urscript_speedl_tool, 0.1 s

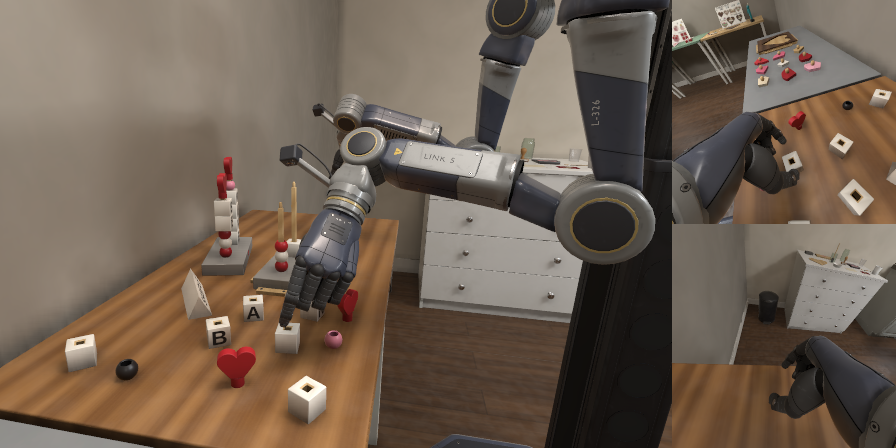R 11 199 1111, -35 91 22, 54 0 84, 27, tips 15 17 124, 15 76 126, 6 43 74, -10 40 66, -21 39 60. L -54 257 490, -38 92 3, 7 0 100, 28, tips 15 -17 124, 15 -76 125, 7 -44 74, -10 -40 66, -21 -39 59. Base. Camera 321, 1 28 96, 100 -2 0

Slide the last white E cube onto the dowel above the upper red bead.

speedl(in_tool([0.000, 0.000, 0.000, 0.00, 0.00, 0.00]), a=5) # right
rq_move(182) # right
set_thumb([0.000, 0.000, 0.000]) # right
set_index([0.000, 0.000, 0.000]) # right
set_middle([0.000, 0.000, 0.000]) # right
set_ring([0.000, 0.000, 0.000]) # right
set_little([0.000, 0.000, 0.000]) # right
speedl(in_tool([-0.025, 0.001, 0.073, 0.04, 0.03, -0.03]), a=5) # left
rq_move(181) # left
set_thumb([0.000, 0.000, 0.000]) # left
set_index([0.000, 0.000, 0.000]) # left
set_middle([0.000, 0.000, 0.000]) # left
set_ring([0.000, 0.000, 0.000]) # left
set_little([0.000, 0.000, 0.000]) # left
set_base([0.000, 0.000, 0.00])
